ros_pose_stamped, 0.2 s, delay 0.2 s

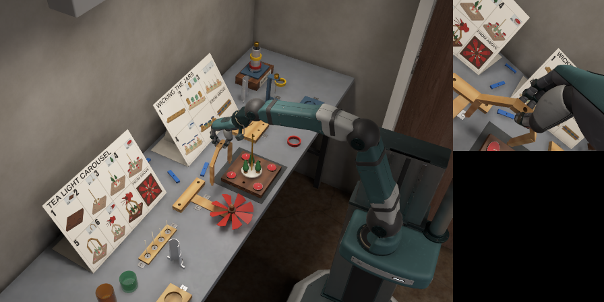R 43 -615 239, 0 -6 -100, -6 -100 6, 13, tips 15 31 124, 24 59 126, 6 59 125. Base. Camera 1203 -10 1477, -64 -32 -70, -46 89 1
pose: {position: {x: 0.0425, y: -0.6154, z: 0.2385}, orientation: {x: 0.999, y: -0.030, z: 0.002, w: 0.028}}
gripper: {position: 0.0127}
thumb: {thumb_x: 0.0152, thumb_y: 0.0313, thumb_z: 0.1241}
index: {index_x: 0.0243, index_y: 0.0588, index_z: 0.1255}
middle: {middle_x: 0.0058, middle_y: 0.0592, middle_z: 0.1249}
base: {forward: 0.0000, left: 0.0000, turn_left: 0.000}

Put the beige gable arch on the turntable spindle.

pose: {position: {x: 0.0427, y: -0.6154, z: 0.2387}, orientation: {x: 0.999, y: -0.029, z: 0.003, w: 0.028}}
gripper: {position: 0.0001}
thumb: {thumb_x: 0.0172, thumb_y: 0.0493, thumb_z: 0.1181}
index: {index_x: 0.0222, index_y: 0.0493, index_z: 0.1218}
middle: {middle_x: 0.0054, middle_y: 0.0506, middle_z: 0.1210}
base: {forward: -0.1024, left: 0.0000, turn_left: -0.001}
